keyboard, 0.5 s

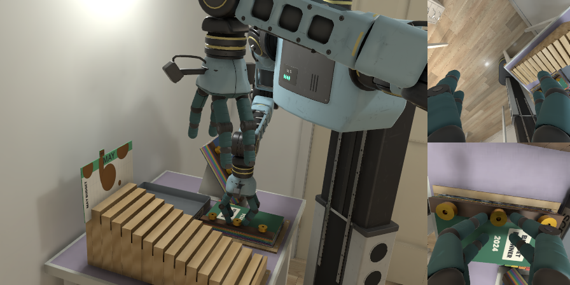R 106 604 1077, -1 100 0, -98 -1 22, 32, tips 19 -24 131, 19 24 131, -19 24 131, -19 -24 131. L 21 220 619, 0 100 0, -40 0 92, 112, tips 19 66 131, 19 -66 131, -19 -66 131, -19 66 131. Base. Camera 663, 2 33 94, 100 -6 0

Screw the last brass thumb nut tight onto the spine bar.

R> d1 e1 x12 thumb 0 3 0 index 0 -1 0 middle 0 -6 0 ring 0 5 0
